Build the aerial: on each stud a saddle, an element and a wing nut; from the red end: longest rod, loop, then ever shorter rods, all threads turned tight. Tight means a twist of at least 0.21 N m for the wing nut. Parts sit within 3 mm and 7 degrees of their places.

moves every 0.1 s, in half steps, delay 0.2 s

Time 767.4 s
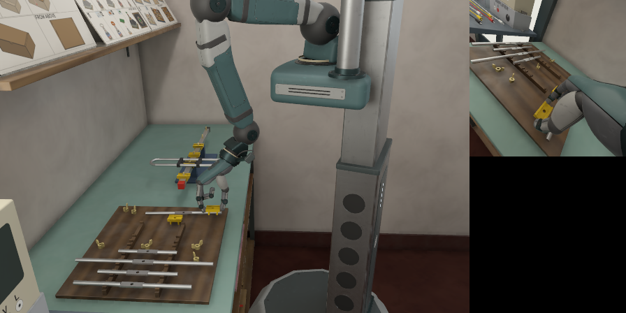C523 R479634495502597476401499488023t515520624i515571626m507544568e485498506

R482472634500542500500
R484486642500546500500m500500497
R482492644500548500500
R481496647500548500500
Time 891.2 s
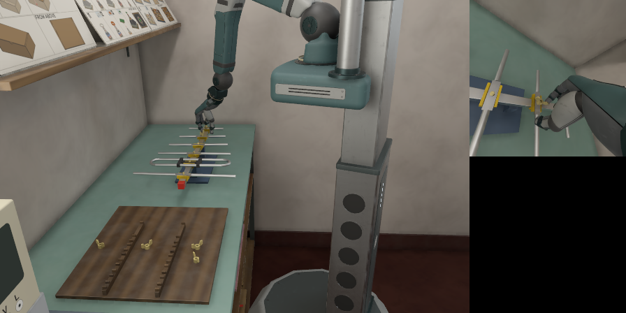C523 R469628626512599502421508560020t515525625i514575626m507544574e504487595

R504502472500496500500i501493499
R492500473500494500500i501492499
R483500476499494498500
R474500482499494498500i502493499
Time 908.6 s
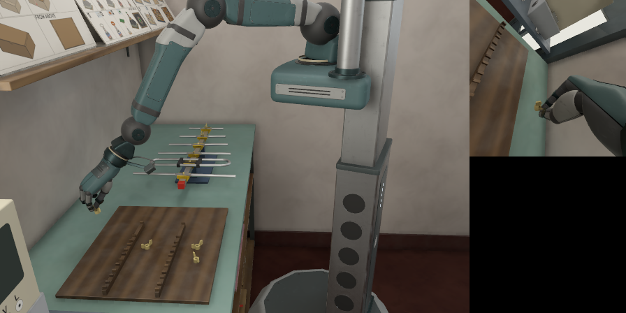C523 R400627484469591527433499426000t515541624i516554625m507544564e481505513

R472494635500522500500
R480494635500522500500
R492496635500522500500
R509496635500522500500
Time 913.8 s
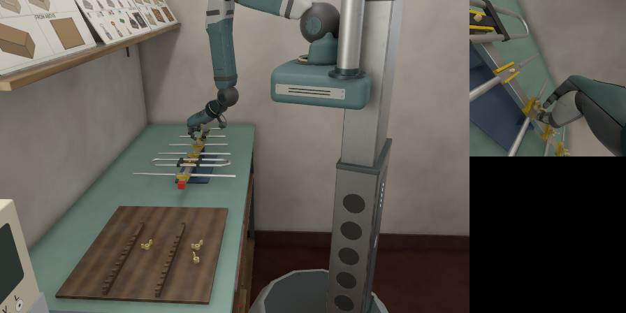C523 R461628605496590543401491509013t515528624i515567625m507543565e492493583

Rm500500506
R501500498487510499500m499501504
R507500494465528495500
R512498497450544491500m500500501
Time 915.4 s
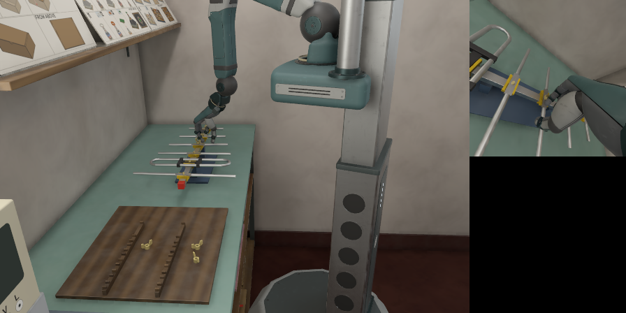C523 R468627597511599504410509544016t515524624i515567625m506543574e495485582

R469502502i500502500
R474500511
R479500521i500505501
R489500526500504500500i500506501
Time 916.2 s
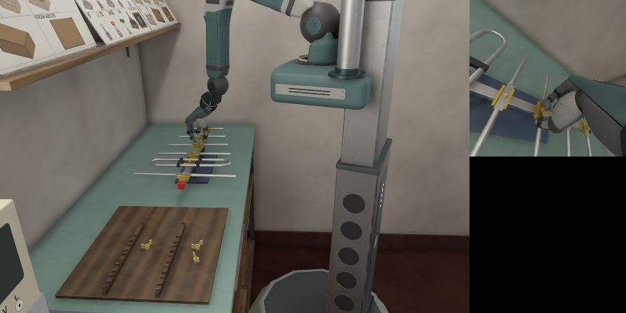C523 R462628601511599504410509544016t515524624i516567625m506543574e495486583

R531500506500506500500
R530500496i499499500
R528500488i500497500
R522502481500498500500i500495499
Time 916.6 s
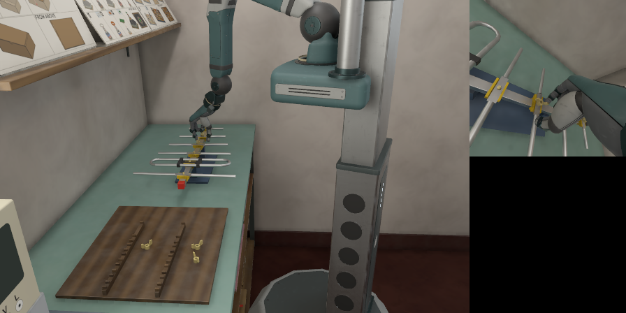C523 R466628604511599503412508547020t515524624i515575626m506543574e497485585

R512502476500496500500i500493499
R503502472500494500500i501492499
R492500471500492500500i501492499
R483500476500492500500i502491499
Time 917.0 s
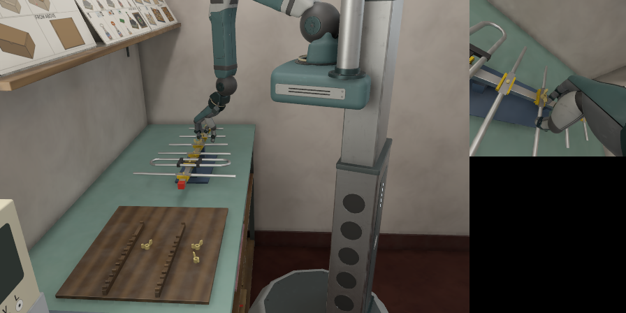C523 R469628599511599504411508545020t515524624i514574626m506543574e496485584

R474500482500492500500
R469502494
R468502505
R475500513i500503501
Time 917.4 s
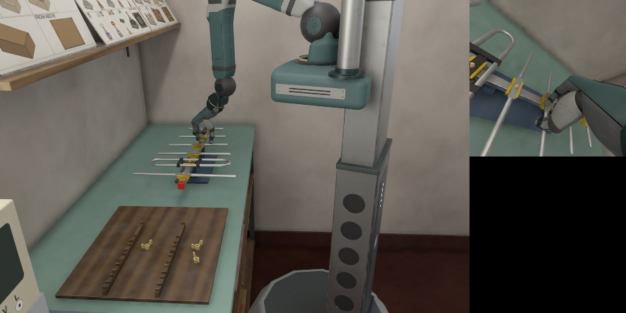C523 R466628596511599505409508541015t515524624i516564624m506543574e494485581

R481500520500502500500i499505501
R491500526500504500500i499506501
R500502529500506500500i499507501
R510500526500506500500i499508501
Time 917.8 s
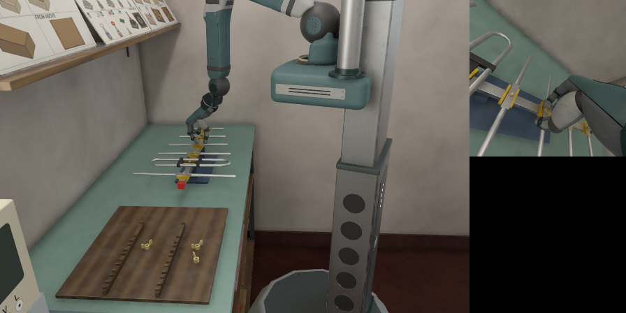C523 R462628599511599504410508542014t515524624i516563625m506543574e494486582

R519500522500506500500i498508501
R527500515500506500500
R531500506500506500500
R529500494
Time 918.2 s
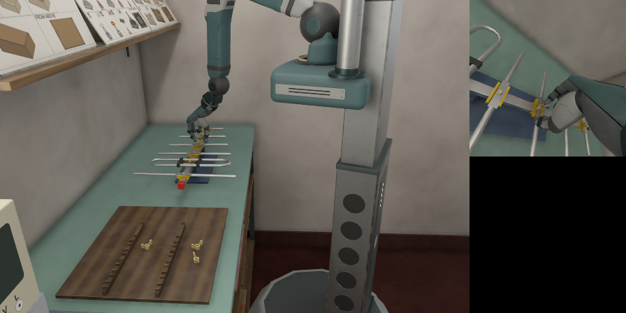C523 R464628603511599504411508546019t515524624i515573626m506543574e496486584

R525500485500500500500i500497500
R517500485i500495499
R509502489499498498500i500493499
Ri501491499
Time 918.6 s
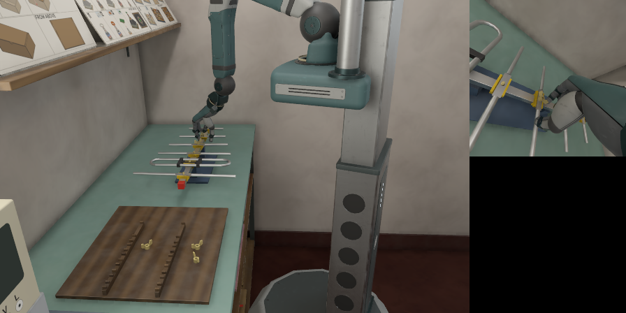C523 R469628602511599504412508547021t515524624i514576626m506543574e497485585

Ri501492499
Ri501492499
Ri501493499
hold
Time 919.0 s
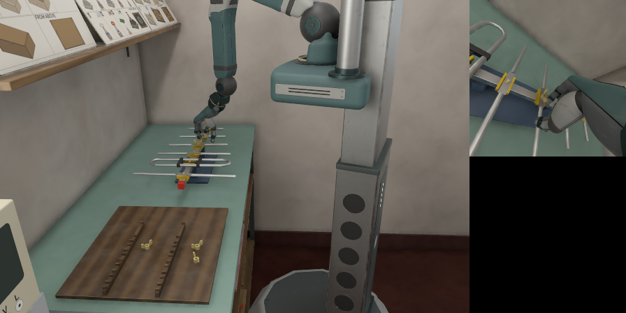C523 R469628601511599504412508546018t515524624i514571625m506543574e497485585

Ri501496500
R499500496
R501500487500498500500i500498500
R500500477500494500500i500499500
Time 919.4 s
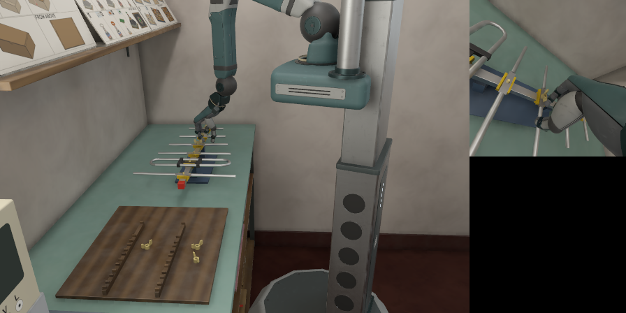C523 R469628601512599504412509546016t515524624i515567625m506543574e497485585

R492500473500492500500
R483500476500492500500i501500500
R475500486500494500500i501501500
R472500496500496500500i500503500
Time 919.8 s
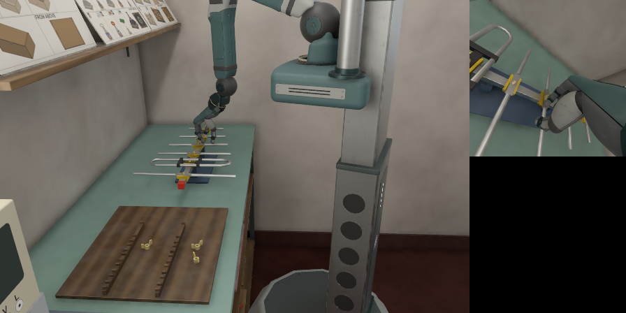C523 R468628597511599504410508543015t515524624i515565625m506543574e495485582

R470502504
R475502513i499505500
R481500522500502500500i499506501
R489500526500504500500i499506501
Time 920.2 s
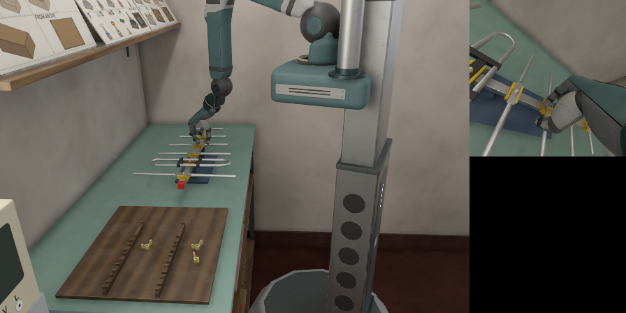C523 R463628597511599504409508541015t515524624i516565625m506543574e494486581

R499500527500506500500i499506501
R510500526500506500500i499505501
R519500522500506500500i499505501
R527500515500506500500
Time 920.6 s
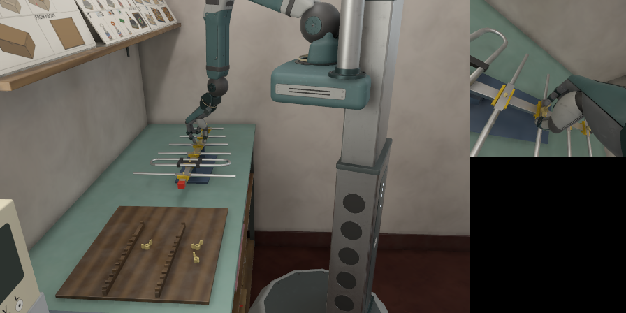C523 R462628602511599504411509544018t515524624i515570626m506543574e495486583

R530500504500506500500i499500500
R530500496i500498499
R527500486500500500500i500496499
R519500480500498500500i500494499
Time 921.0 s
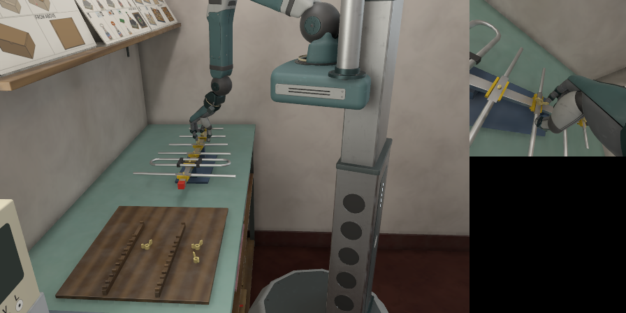C523 R466628603511599503412508547020t515524624i515575626m506543574e497486585

R511500474500496500500i500492499
R500502471500494500500i501491499
R490502472500492500500i501491499
R483502476499492498500
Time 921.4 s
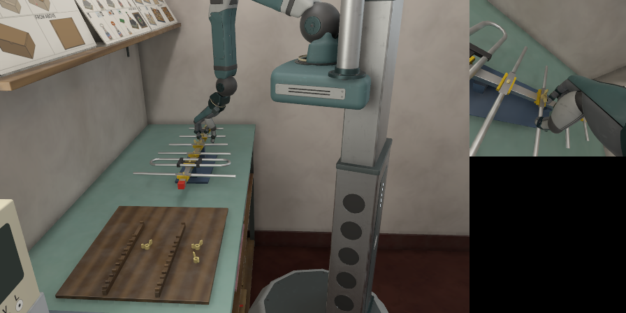C523 R469628599511599504411508545019t515524624i514573625m506543574e496485584

R475500484499494498500i501495499
R469500494500494500500i501499500
R471500506
R475502515500500500500i500504501
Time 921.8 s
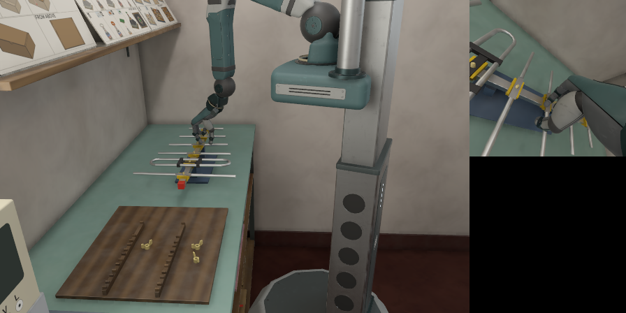C523 R465628596511599504409508541014t515524624i516563624m506543574e494485581

R482502524500504500500i499506501
R491502527500506500500i499507502
R501500527500506500500i499508502
R511500524500506500500i499508501
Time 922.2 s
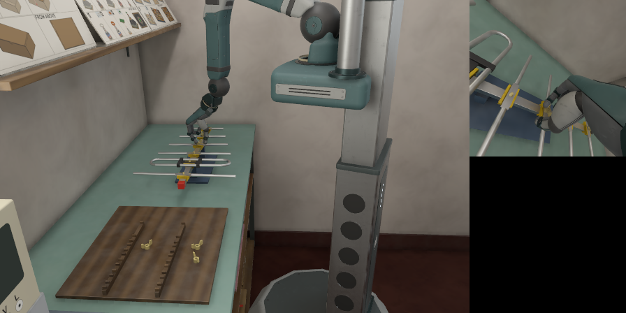C523 R462628599511599504410508542014t515524624i516564624m506543574e494486582

R520500519500506500500i498507501
R525496514
R513480509501500496500
R496472507499490488500i499497499
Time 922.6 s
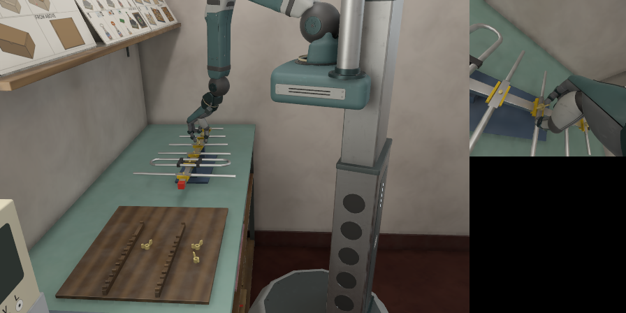C523 R464628603511599504411508546019t515524624i515574626m506543574e496486584

R481478507497470468500i500496499
R471492506494448450500i500496499
R464500506487432439500i501497500
R466504505483428440500
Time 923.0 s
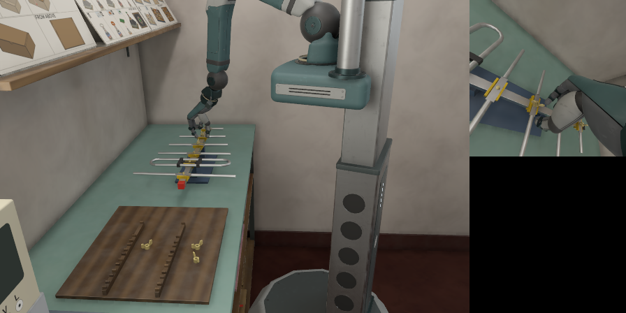C523 R462624605530595506408527527018t515524624i515571625m506543574e497482582

R474502503482436451500
R482502501484454467500
R492500500491476482500
hold
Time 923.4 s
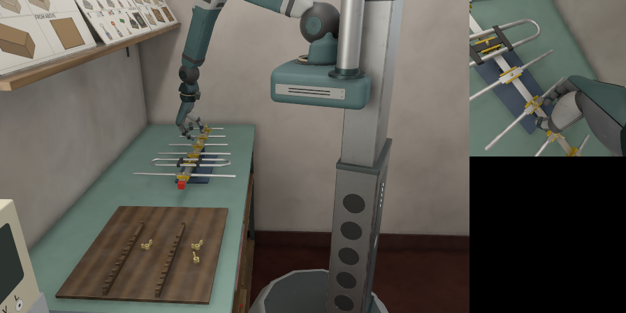C523 R458624606556581515420558483018t515524624i516570626m506543574e492491582

hold
hold
hold
Rt511507501i506492500
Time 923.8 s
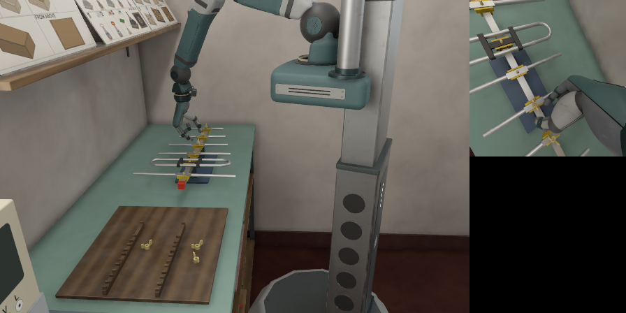C523 R457624606558580516423560479018t515524624i516570626m506543574e491492582

Rt516511500i505480494
Rt516510500i504480494
Rt513505499i500481492
Rt512502498i500489494
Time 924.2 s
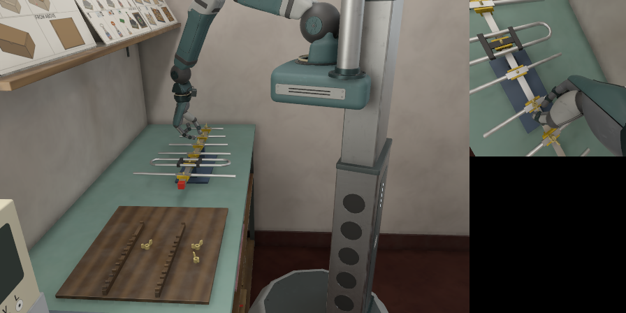C523 R457624606558580516423560479000t532534625i521550621m506543574e491492582

Rt511500498i499494496
Rt508500498
hold
hold
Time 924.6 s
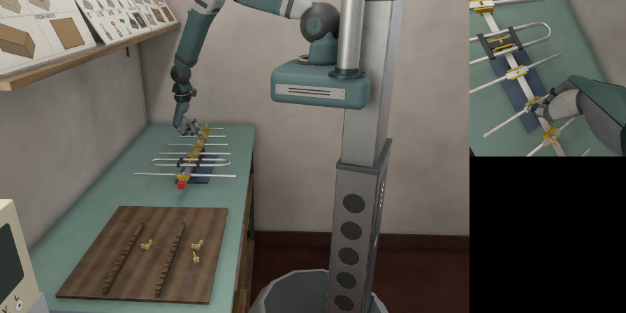C523 R457624606558580516423560479000t543534623i520542616m506543574e491492582

R498512499500488500500
R496524495500478500500
R496530495500474500500
R497528497500478500500
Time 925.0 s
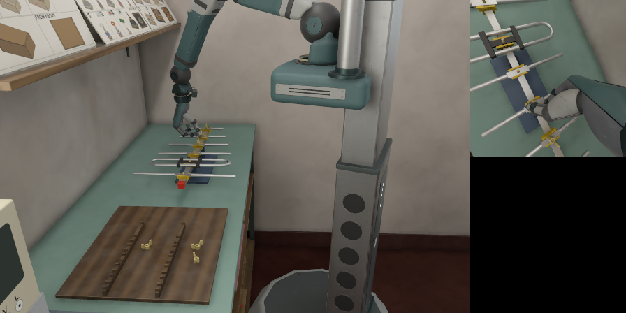C523 R457626606557580520425560474000t545534622i520542616m506543574e490494582

R499524498500486500500
R500518500500502500500
R504510507500540500500
R509504516500578500500t500501500
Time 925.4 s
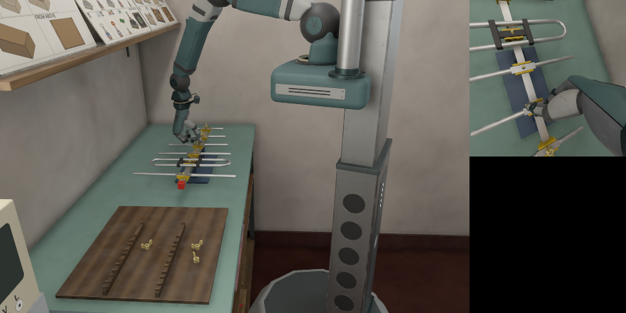C523 R457632606555580523426560469000t545533622i520542616m506543574e489498581

R514502519500598500500t500502500
R517502516501602502500t501504499i500499500
R520502511501604502500t501507498
R521502509500604500500t500510497i500498500
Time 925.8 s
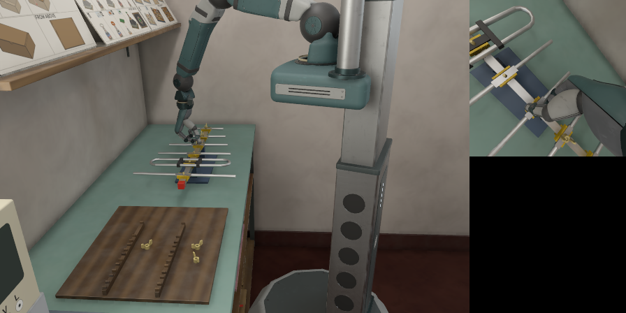C523 R459632607557580484423560522000t546532622i520542616m506543574e492498586

R522502504500602500500t500512497i500497500
R523502500500602500500t500514496
R523502493500602500500t499515495
R522502490500602500500
